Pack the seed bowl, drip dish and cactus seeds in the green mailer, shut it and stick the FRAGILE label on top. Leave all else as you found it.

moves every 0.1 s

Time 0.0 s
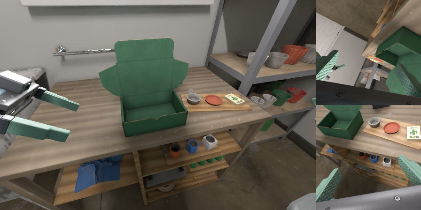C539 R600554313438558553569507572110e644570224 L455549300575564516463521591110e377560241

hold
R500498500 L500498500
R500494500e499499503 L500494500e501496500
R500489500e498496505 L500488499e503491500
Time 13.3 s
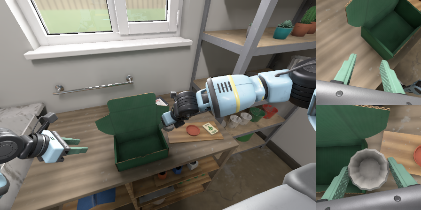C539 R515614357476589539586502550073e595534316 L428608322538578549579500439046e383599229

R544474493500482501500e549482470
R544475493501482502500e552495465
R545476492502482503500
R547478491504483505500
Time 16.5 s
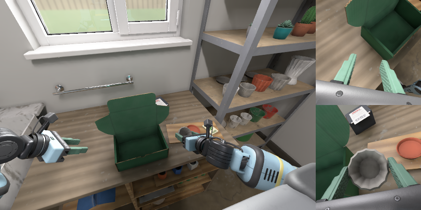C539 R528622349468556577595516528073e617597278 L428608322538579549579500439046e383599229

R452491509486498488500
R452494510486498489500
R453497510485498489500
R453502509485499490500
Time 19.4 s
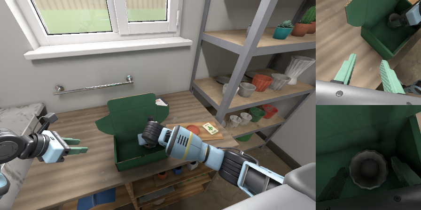C539 R487646356486588545595500530085e565604300 L428608322538579549579500439046e383599229

R500459494e501493507
R500452485
R503455471500501500500
R510465460500503500505
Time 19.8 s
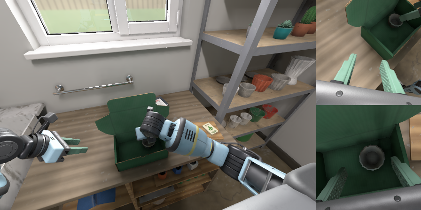C539 R488627347486588545596500529087e566601302 L428608322538579549579500439046e383599229

R528475468500505499500
R546481484500506499504
R556488503499507500500e542498493
R558493516499508500504
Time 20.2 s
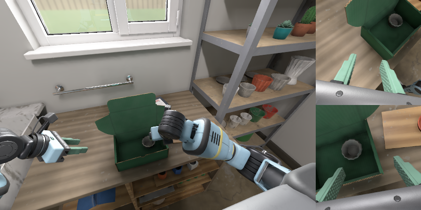C539 R508619343490588546598500520098e579601300 L428608322538579549579500439046e383599229

R558496524500509500500
R556498527500509500505
R553502529499509499500
R551505532500508499500
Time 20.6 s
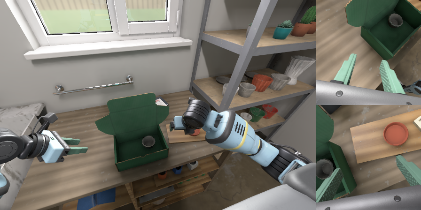C539 R532619355497588547600500506103e597596297 L428608322538579549579500439046e383599229

R549510535500508500500e524492491
R545517537500508500500e516496492
R537527537500506500500
R529535534501504500500
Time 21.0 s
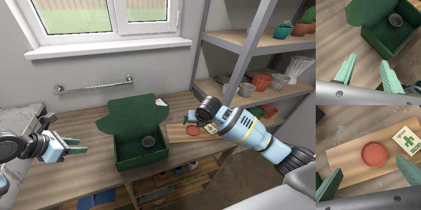C539 R550629371501589546600500496103e605594294 L428608322538579549579500439046e383599229

R519540526501502500500
R510541517
R503534508
R500526503
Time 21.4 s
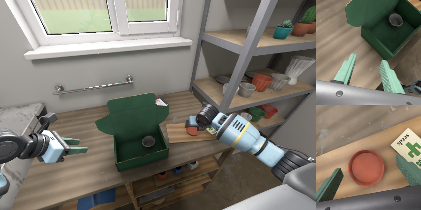C539 R555644378502588547600500495103e603597293 L428608322538579549579500439046e383599229

R499513501
R499504500
hold
hold
R496510501
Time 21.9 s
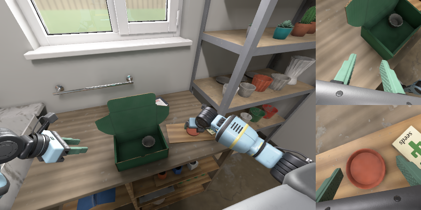C539 R555647378502588547600500495103e602598292 L428608322538579549579500439046e383599229

R493518501
R495513501
R498504501
hold
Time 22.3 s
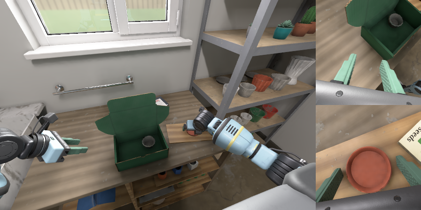C539 R553652379502588547600500495103e600599292 L428608322538579549579500439046e383599229

R500500499
R500500499500500500473
hold
hold
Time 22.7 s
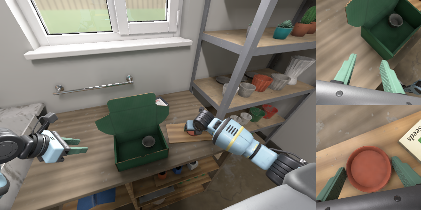C539 R553652378502588547600500495083e600599292 L428608322538579549579500439046e383599229

hold
hold
hold
R500500500500500500493
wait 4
R500486500
R497473499
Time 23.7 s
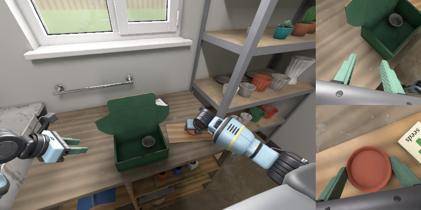C539 R552648378502588547600500495082e600599292 L428608322538579549579500439046e383599229

R488466494500499500500
R477467487500496500500
R465471481500491500500e492500505
R455477477499486500500e487503506
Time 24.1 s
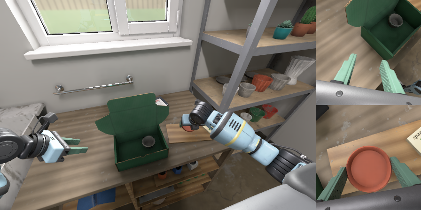C539 R540634372497588547600500505082e600597295 L428608322538579549579500439046e383599229

R448482474499482500500
R445485472500480500500
R442486471500478500500
R442488472500477500500
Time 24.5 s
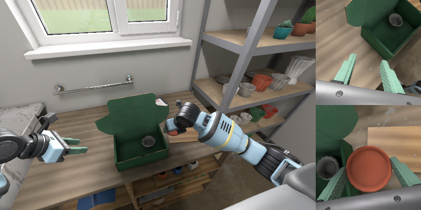C539 R516627359483588544593500536082e592598298 L428608322538579549579500439046e383599229

R440492475500477500500
R439497479500478500500e464504510
R437501485500479501500e459503509
R436503489500481501500e456500509
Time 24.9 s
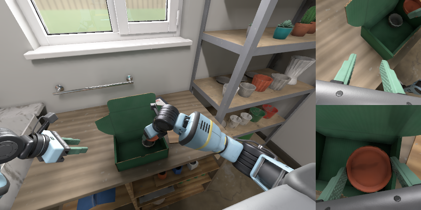C539 R488627351470588536576500565082e576599303 L428608322538579549579500439046e383599229

R439504492500486500500e454498508
R445506494500491500500e455497504
R457504496
R470502498500499501500
